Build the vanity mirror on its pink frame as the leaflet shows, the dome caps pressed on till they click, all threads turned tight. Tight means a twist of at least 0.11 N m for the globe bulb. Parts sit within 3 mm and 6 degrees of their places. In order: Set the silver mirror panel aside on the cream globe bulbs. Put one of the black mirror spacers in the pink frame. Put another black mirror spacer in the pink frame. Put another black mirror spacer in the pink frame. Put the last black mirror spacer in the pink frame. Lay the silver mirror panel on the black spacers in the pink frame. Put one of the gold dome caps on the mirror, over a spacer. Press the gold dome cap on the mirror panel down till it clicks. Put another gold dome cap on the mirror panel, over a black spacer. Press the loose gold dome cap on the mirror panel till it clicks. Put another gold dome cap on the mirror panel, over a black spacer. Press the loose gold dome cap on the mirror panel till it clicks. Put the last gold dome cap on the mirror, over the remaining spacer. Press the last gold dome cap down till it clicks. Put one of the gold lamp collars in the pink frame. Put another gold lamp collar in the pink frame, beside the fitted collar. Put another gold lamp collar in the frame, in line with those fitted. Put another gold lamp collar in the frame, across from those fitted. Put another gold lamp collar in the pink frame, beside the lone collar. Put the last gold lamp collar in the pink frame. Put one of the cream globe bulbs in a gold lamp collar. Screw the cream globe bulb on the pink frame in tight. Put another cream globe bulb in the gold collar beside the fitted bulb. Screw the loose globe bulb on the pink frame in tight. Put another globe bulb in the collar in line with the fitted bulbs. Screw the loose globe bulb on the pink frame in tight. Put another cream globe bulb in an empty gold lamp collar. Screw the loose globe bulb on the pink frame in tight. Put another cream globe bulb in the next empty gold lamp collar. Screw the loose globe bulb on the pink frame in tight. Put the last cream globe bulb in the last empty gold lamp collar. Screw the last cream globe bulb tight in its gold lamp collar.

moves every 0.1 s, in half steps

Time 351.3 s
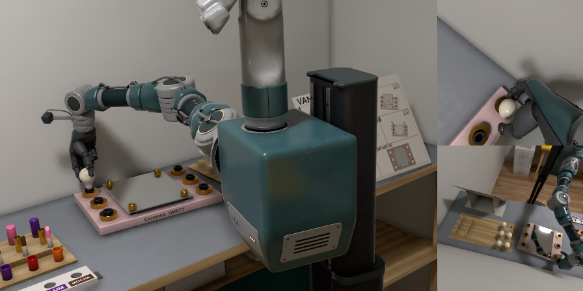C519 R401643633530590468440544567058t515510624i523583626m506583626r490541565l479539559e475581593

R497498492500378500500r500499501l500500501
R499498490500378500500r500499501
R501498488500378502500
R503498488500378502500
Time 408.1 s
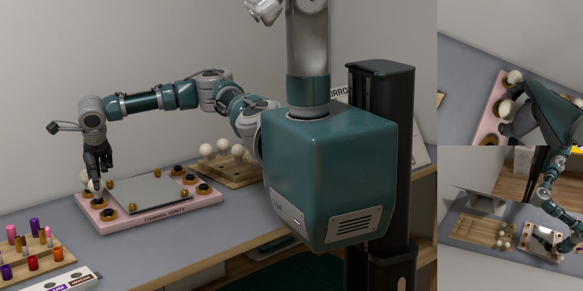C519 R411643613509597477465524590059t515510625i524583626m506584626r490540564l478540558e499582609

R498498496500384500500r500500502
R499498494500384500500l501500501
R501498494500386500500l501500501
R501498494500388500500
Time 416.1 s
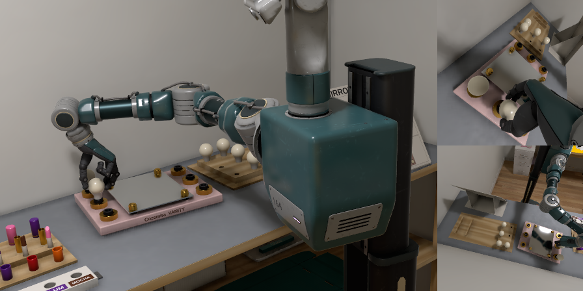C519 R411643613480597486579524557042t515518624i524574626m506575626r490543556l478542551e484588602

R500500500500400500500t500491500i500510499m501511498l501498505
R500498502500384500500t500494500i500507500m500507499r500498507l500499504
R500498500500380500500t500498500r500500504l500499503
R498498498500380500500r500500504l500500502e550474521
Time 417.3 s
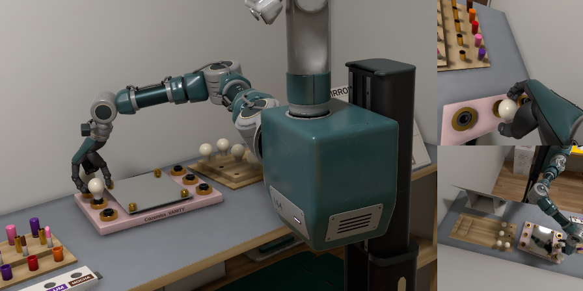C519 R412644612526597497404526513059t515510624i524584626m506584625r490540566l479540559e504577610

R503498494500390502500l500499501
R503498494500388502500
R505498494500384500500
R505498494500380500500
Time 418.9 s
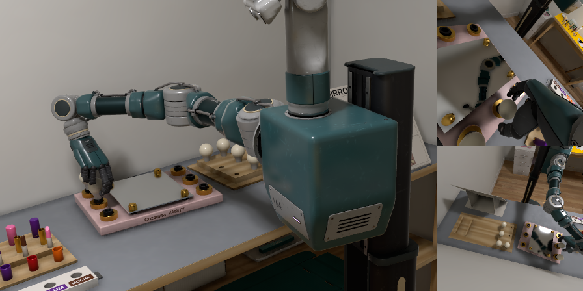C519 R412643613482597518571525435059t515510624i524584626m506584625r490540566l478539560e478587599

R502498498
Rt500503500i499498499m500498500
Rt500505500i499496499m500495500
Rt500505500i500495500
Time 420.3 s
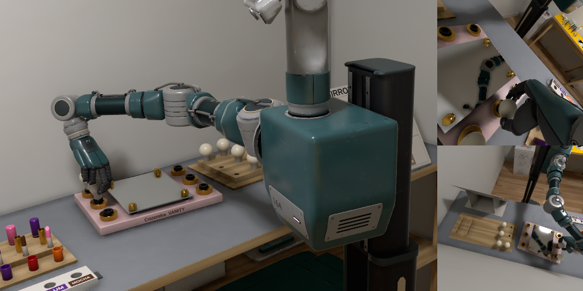C519 R412643613482597518571525435038t515521624i524574625m506574625r490540565l479539558e478587599

R502500498500522500500t502524493i499487497m500486496r500500497l501500497
R502500496500546500500t502523494r500500497
R500500496500576502500r500500497l500500498
R498500496500600502500i498488498r500500497l500500498
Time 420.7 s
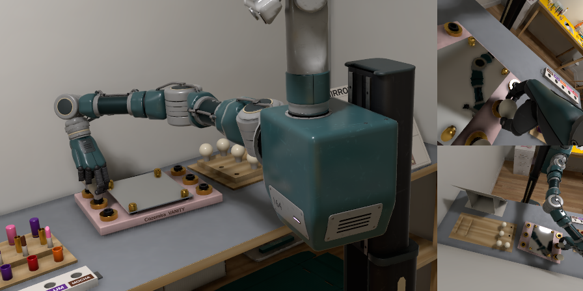C519 R412644613487597521556525421037t515521624i524573625m506573625r490540562l479539556e479587600

R498500498500612502500
R498500498500616500500r500501497l500501498
R498500500500616500500
R498500500500616500500
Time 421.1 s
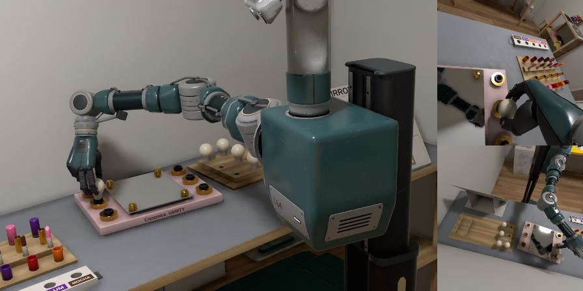C519 R411644612508597525475526407037t516521624i524573625m506572625r490541558l479540553e489585605

R498500502500614502500t501524493m500488496r499501498l500501498
R498500502500614502500
R500500502500614502500e547484517
R500500502500612500500r500502499l500501499
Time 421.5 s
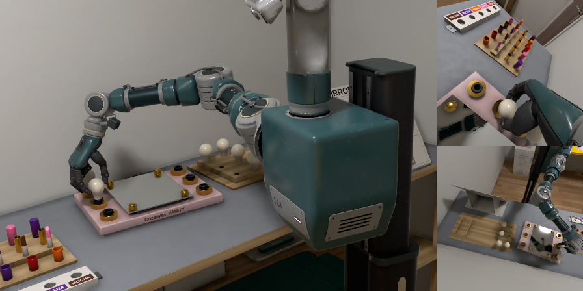C519 R411644612522597512415526453037t516521624i524573625m506572625r490541556l478541551e500580609

R500500502500610500500
R500500502500610500500
R502500502502610500500
R502500502500610500500
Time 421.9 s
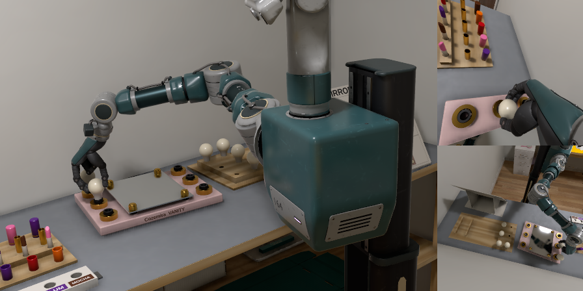C519 R411644612525597494406525524037t516521624i524573625m506572625r490543556l478542550e504577610

R504500502500612500500e486510499
R504500502500616500500
R504500502502616500500
R506500503502616500500
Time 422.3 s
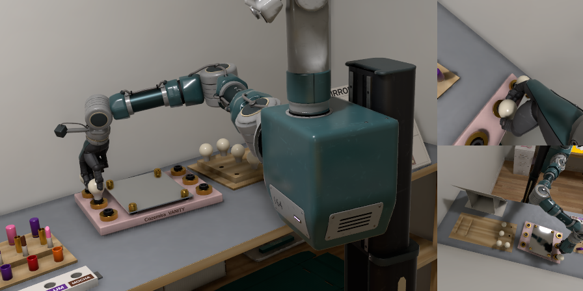C519 R411644612515597480443525578037t515520624i524572625m506572625r490543556l478542550e501579609

R506498501500616500500
R506500501500616500500
R506500499500616500500
R506498497498616498500
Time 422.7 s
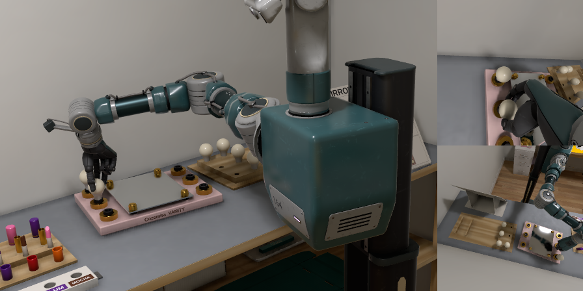C519 R411644613492597477526524594037t511520624i524572625m507573625r490543556l478542550e492583606

R506498497498606498500
R506498497498590500500t510525494i499491498
R504498498500560500500
R504498498500528500500t515524495i498490498m499488497
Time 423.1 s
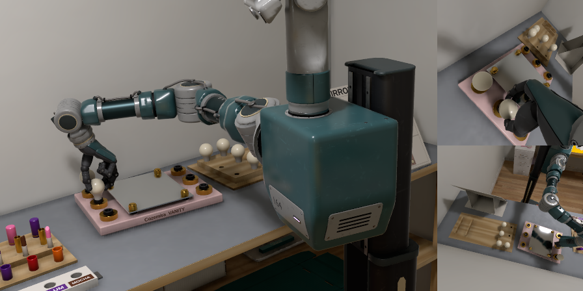C519 R411644613481597485573524564034t506522623i525571625m507572625r490543556l478542550e484587603

Rt517524494
hold
Rt519523494i497489497
Rt513515497i498493498m499492497
Rt503504500i499498500m500498500
R502498502498504500500t499500500i500501500m500501500
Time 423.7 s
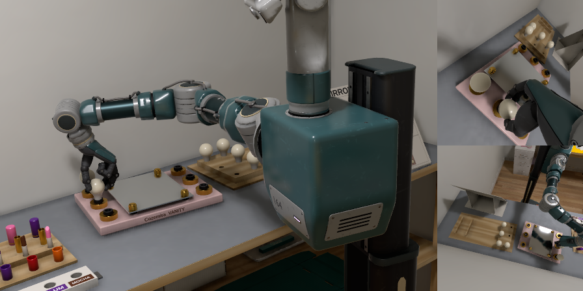C519 R412644613480597486576524560035t506522623i525572625m506572625r490543556l478542550e484587603

Rt500499500i500502500m500502500
Rt501499500i500502500m500502500
Rt502498500i500503500m500503500
Rt504494500i500506500m500506500r500499502l500499501
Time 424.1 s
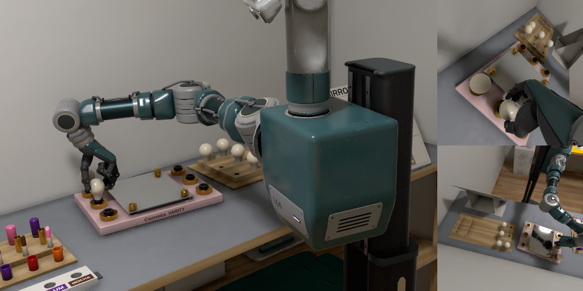C519 R411644613480597486577524559040t505519623i525574625m506575625r490543556l478542550e484587602

Rt508488501i499511500m500511500r500497503l501498505
Rt508490501i499509500m500508500r500498506l500498504
Rt506495501i499505500r500499504l501498506
hold
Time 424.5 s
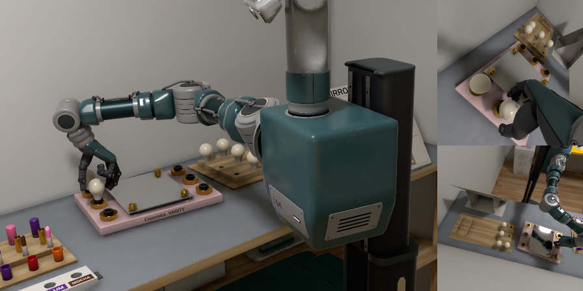C519 R412644613480597486577524559061t514508624i524584625m506584625r490540561l478540555e484587602

Rr500500502l501500504
Rr500500502l500500502
R502496498r500500502
R502492498r500500502l500500501
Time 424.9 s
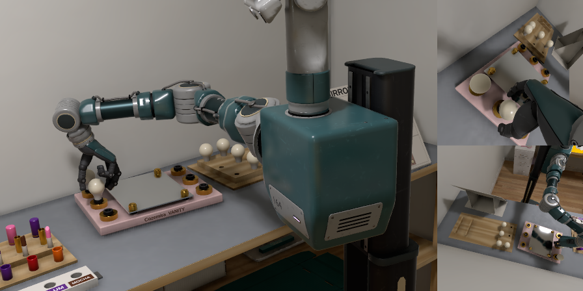C519 R411644613480597486577524559060t515509624i524584625m506584625r490540563l478539559e484587602

R502480498r500500502
R502462498500498500500r500500502
R502440500500494500500
R499430506500480500500
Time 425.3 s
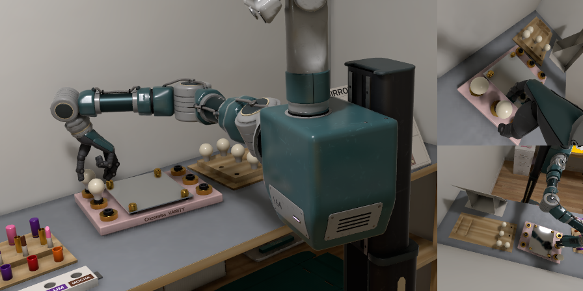C519 R411635613481597485575524561060t515509624i524584625m506584625r490540566l478539560e484586602

R490442519500446500500
R481462532500412502500
R478480542500392502500
R476488544502384500500
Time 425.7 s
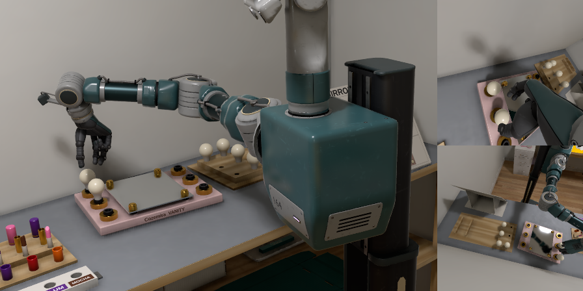C519 R407628620493597476527525593060t515509624i524584625m506584625r490540566l478539560e487584604

R476494544502382500500
R474500540500384500500
R476502538500388502500
R479506534500396502500
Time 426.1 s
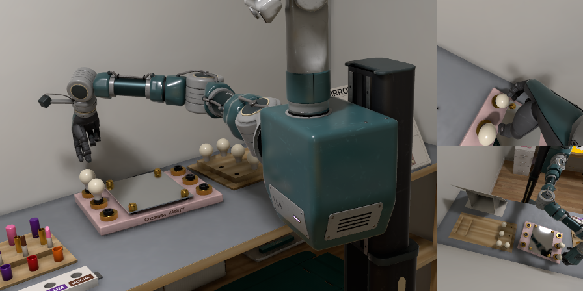C519 R403628628513597479452525584060t515509624i524584625m506584625r490540566l478539560e491582606

R483508530502410502500
R486516523500430502500
R491524511500460502500
R500528504500484502500
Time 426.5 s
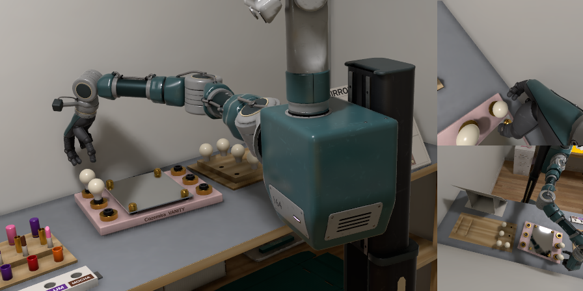C519 R400632632521597486422525558060t515509624i524584625m506584625r490540566l478539560e491583606

R504518498
hold
hold
R502498498
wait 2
R502500498
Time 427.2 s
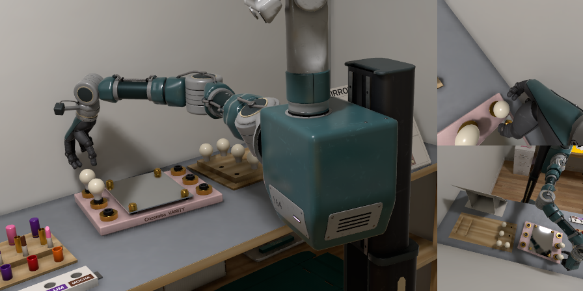C519 R400634633520597486422525557060t515509624i524584625m506584625r490540566l478539560e491583606

hold
hold
hold
R504514498
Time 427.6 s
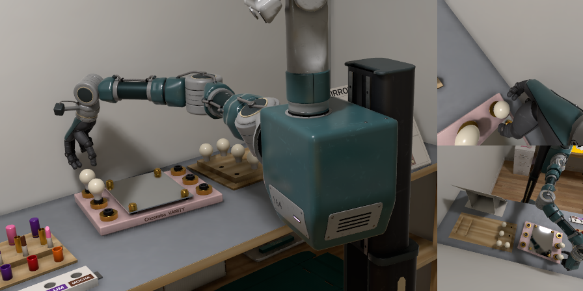C519 R400634633520597486422525558060t515509624i524584625m506584625r490540566l478539560e491583606

R504530498
R504540498
R504536498
R504528498
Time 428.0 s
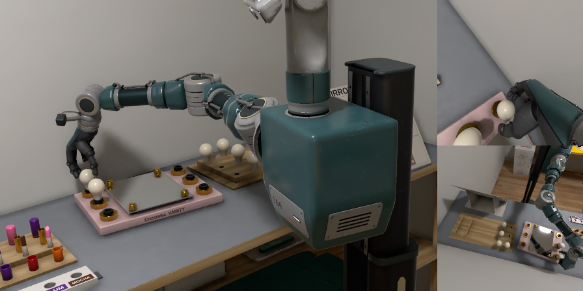C519 R400642632520597485422525557060t515509624i524584625m506584625r490540566l478539560e491583606

R504518498
hold
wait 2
R502498498t500503500i500497500m500497500
Rt500505500i500495500m500495500
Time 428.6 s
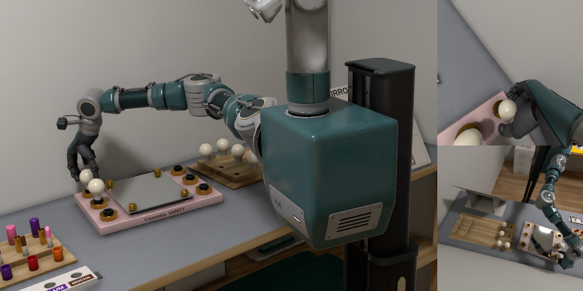C519 R400644632520597486422525557059t515509624i524584625m506584625r490540566l478539560e491583606

Ri500495500m500495500
Rt500504500i500495500m500495500
Rt500504500i500495500m500495500
Rt500504500i500495500m500495500
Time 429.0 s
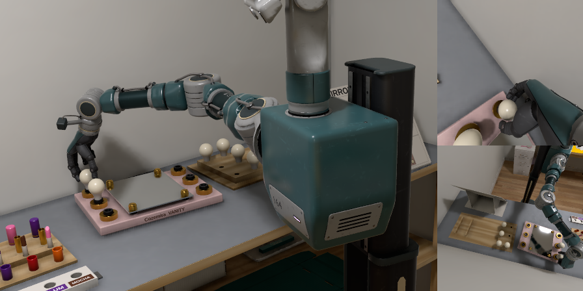C519 R400644632520597486422525557049t515514625i524578625m506578625r490540566l478539560e491583606

Rt500504500i500495500m500495500
Rt500504500i500495500m500495500
Rt500501500i500495500m500495500
Rt500504499i500498499m500498499
Rt501513498i499494499m500494498r500500498l501500498
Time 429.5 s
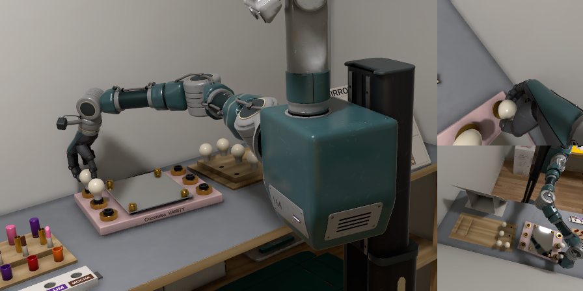C519 R400644633520597486422525557040t515517624i524572625m506572625r490540566l478539560e491583606

Rt502523495i499490498m500491497r500500497
R504496498500502500500t502525494i498488497m499489496l501500497
R504496498500522500500t502525494i498487497m499487496r500500497
R504496498500544500500i498486497r500500497l501500497
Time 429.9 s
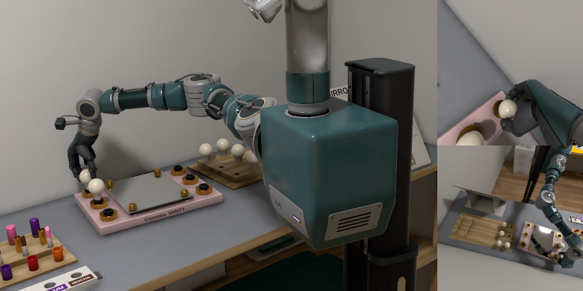C519 R400644632519597484428525565037t513520624i524571625m506571625r490540562l479539557e491583606

R504496500502560500500
R506496501502564500500t506524494i498487497r500500497l500500498
R506496501500560500500t510524494l500500498
R506496501500550500500t514524494r500501497l500500498
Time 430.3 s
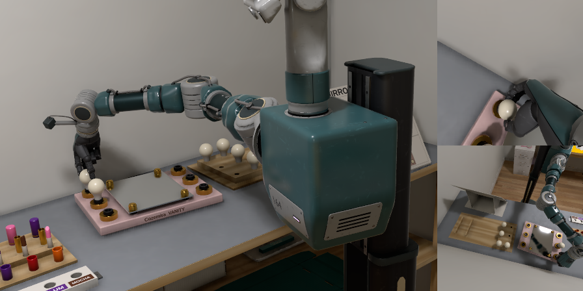C519 R401644633511597478460525588034t507521623i525571626m506570625r490540559l479539554e489584605

R502496498500530500500
Rt516524494i497486496l500501498
hold
Rt518524494r499501499
hold
Rt510512498i498493498m500495498
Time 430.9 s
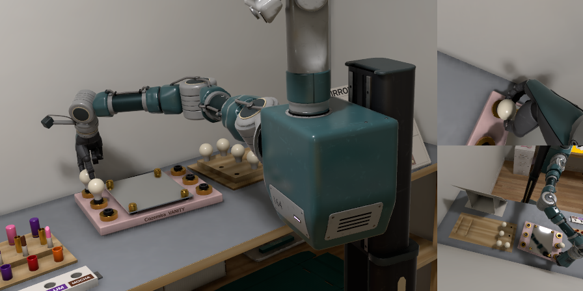C519 R401644633509597477467524591034t507521623i525571626m506569625r490542557l479540551e488585605

Rt499500500i500499500m500500501r501499500
Rt500499500i500501500m500501500
R499496494t500499500i500502500m500502500
Rt501499500i500502500m500502499
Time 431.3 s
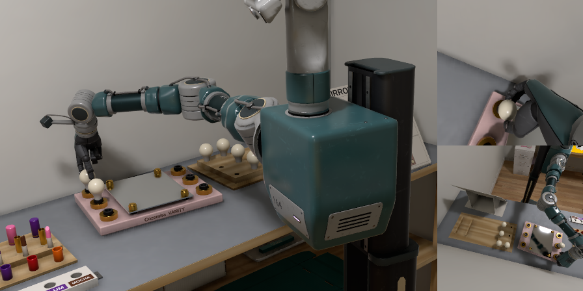C519 R400644633509597477467524591039t506519623i525573626m506572625r491541557l479540551e488585604

Rt501498500i500503500m500502500
Rt503493501i500508500m500508500r500499502l500499502
Rt506490501i499511500m500513500r499501505l500499505
Rt506492501m500511500r499499505
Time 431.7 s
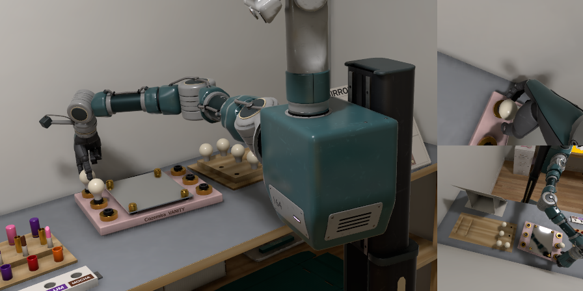C519 R400644632509597477467524591056t511511624i525582626m506583625r490541560l478539555e487585604

Rt505496500m500505500
Rr500500502l500500502
Rt502500500m500499500r500500502
Rr500500502l500500502
Rr500500502
R504490498r500500502l501500502
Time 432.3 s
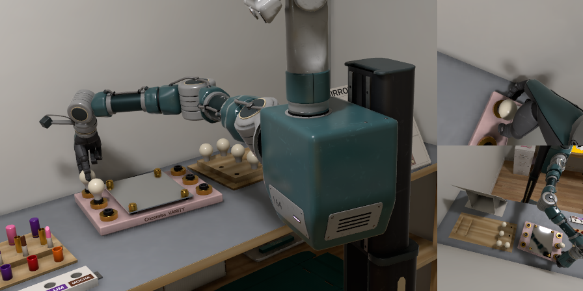C519 R400644632509597477467524591060t515509624i524585626m506585625r490540564l478539558e487585604

R504476498r500500502
R506454501
R508436503500502500500
R529436517500506500500
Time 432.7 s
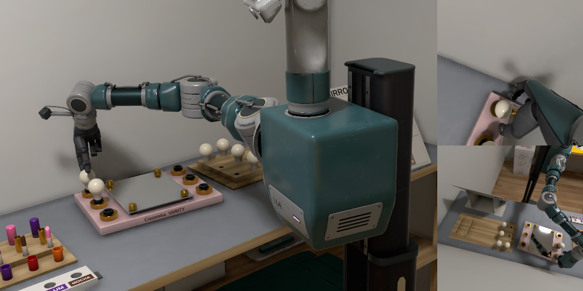C519 R401636633508597477468524591060t515509624i524585626m506585625r490540566l479539559e488584605

R564452540500510500500
R596470564500514500500
R613480575500516500500
R615488576500518500500e585464518
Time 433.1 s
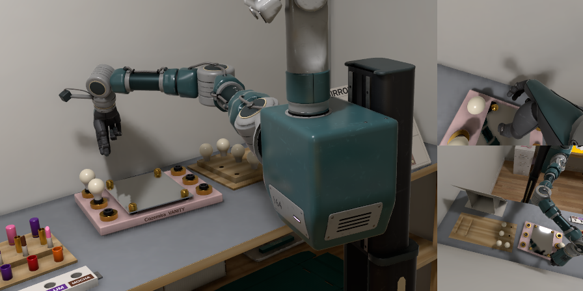C519 R417629644507597477476524594060t515509624i524585626m506585625r490540566l479539559e502577609

R615492575500518500500
R613496575500518500500
R615496577500518500500
R615498577500518500500
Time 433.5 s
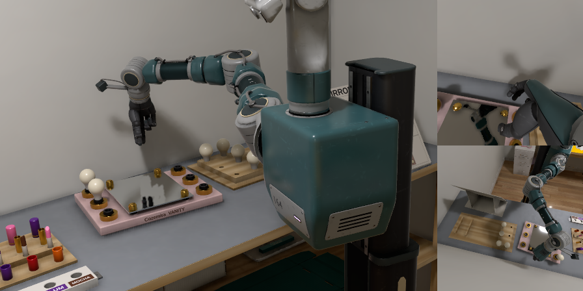C519 R437628658504597476487524596060t515509624i524585626m506585625r490540566l479539559e518570611

R615498577500518500500
R613502575500518500500
R613504575500518500500
R609508573500516500500
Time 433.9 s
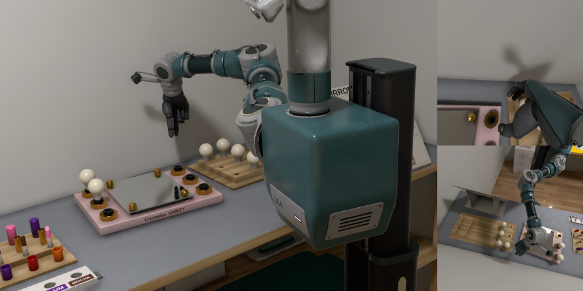C519 R463629676500597475500525597060t515509624i524585626m506585625r490540566l479539559e529568611

R604512568502516500500
R591520559502514498500
R572528547502512498500
R547534531500508498500
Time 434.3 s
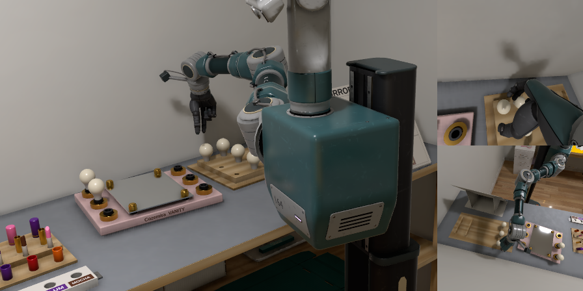C519 R480632688498597476509525596060t515509624i524585626m506585625r490540566l479539559e533571611

R521536512
R504528500
hold
hold
